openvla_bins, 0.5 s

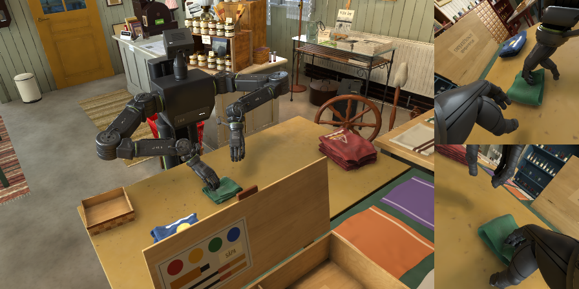R -26 167 1411, 21 80 56, 77 22 -60, 60, tips 12 3 104, 18 76 105, 4 76 105, -10 76 102, -23 76 91. L 75 54 1412, 8 86 51, 6 -52 85, 27, tips 13 -20 104, 18 -59 105, 3 -59 105, -10 -60 102, -23 -61 92. Base. Camera 888, -8 -85 -52

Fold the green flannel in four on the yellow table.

117 132 123 128 128 128 190 128 128 128 128 128 128 128 128 128 128 128 128 128 128 128 128 128 128 128 128 128 85 128 128 128 128 128 128 128 128 128 128 128 128 128 128 128 128 128 128
